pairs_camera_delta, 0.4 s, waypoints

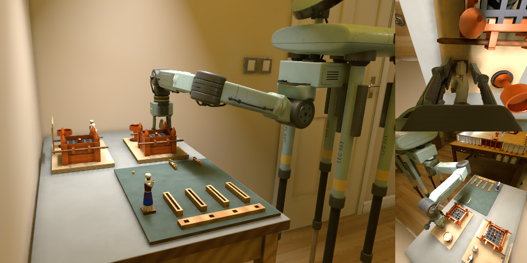R -152 21 1296, -3 97 25, -92 7 -39, 41. Base. Camera 383, 3 -97 -25

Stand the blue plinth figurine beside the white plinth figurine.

position x=+4 y=-113 z=-34 rotation rx=+0.0 ry=+0.0 rz=-0.1 grip=+1 | base forward=+0 left=+0 turn_left=+0.0
